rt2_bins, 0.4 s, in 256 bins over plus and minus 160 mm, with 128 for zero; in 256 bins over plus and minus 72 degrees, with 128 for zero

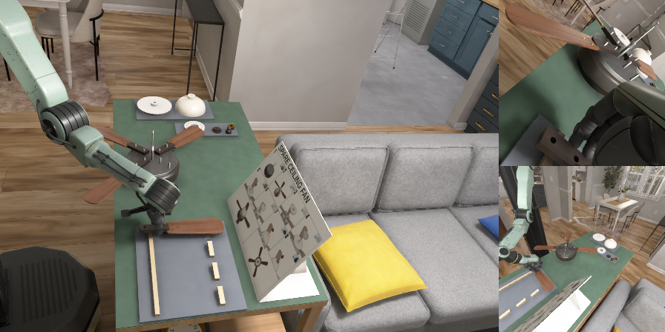R 444 -369 56, 11 -2 -99, 19 98 0, 18, tips 18 36 148, 31 74 151, 8 72 148, -14 51 67. Base. Camera 172 -1248 1014, 43 68 -60, 89 -42 16

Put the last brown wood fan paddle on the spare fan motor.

0 145 167 161 130 128 107 248 128 128 128 128 128 128 128 128 128 128 128 128 128 128 128
